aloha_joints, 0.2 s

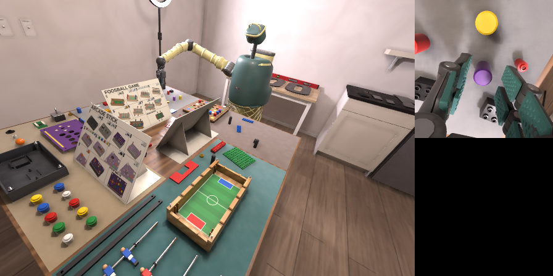R joints 133 62 35 94 -71 -74 5, 734 -542 58, 1 1 -100, 26 -97 0, 42. Torso joints 443. Base. Camera 1702 946 667, -64 -52 -56, -69 71 13
[2.324, 1.077, 0.611, 1.638, -1.244, -1.286, 0.089, 0.37, 0.443, 0.000, 0.000, 0.000]

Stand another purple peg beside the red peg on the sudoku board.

[2.310, 1.077, 0.603, 1.643, -1.251, -1.262, 0.093, 0.37, 0.443, 0.000, 0.000, 0.000]
